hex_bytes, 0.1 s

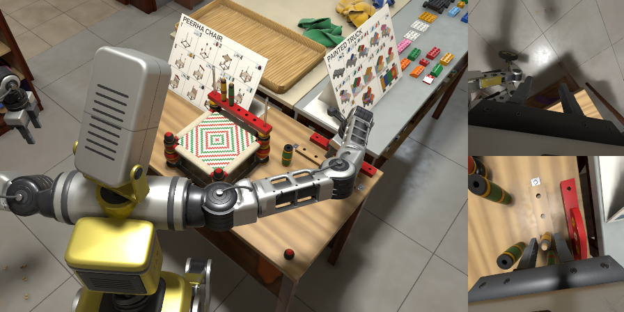R 334 1096 888, -19 97 17, 66 0 75, 34. L -609 957 850, 0 100 0, 1 0 100, 54. Base. Camera 1899, 0 78 62, 100 0 0

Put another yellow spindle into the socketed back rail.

7F980680F800800800B1A800800800800800800822800800800
